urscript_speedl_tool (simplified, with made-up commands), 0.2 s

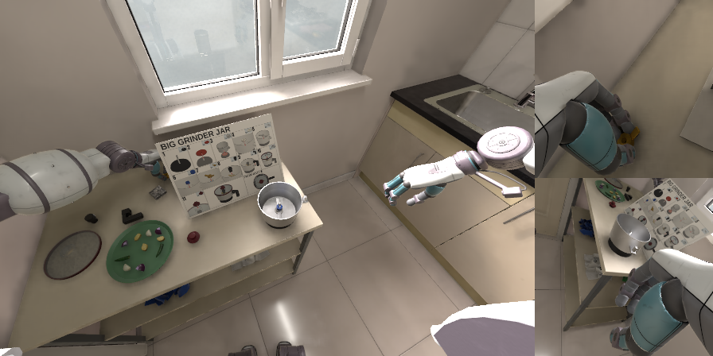R 429 536 345, 0 100 1, -98 0 20, 33, tips 22 31 153, 34 84 154, 9 85 154. L -453 680 573, 0 100 1, -16 1 -99, 14, tips 21 -39 153, 34 -74 154, 9 -74 154. Base. Camera 1522, 0 78 63, 100 0 0

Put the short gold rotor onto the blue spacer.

right: speedl(in_tool([0.000, 0.000, 0.000, 0.00, 0.00, 0.00]), a=5)
right: rq_move(185)
right: set_thumb([0.000, 0.000, 0.000])
right: set_index([0.000, 0.000, 0.000])
right: set_middle([0.000, 0.000, 0.000])
left: speedl(in_tool([0.000, 0.000, 0.000, 0.00, 0.00, 0.00]), a=5)
left: rq_move(255)
left: set_thumb([0.000, 0.000, 0.000])
left: set_index([-0.001, 0.007, -0.001])
left: set_middle([0.000, 0.000, 0.000])
set_base([0.000, 0.000, 0.00])
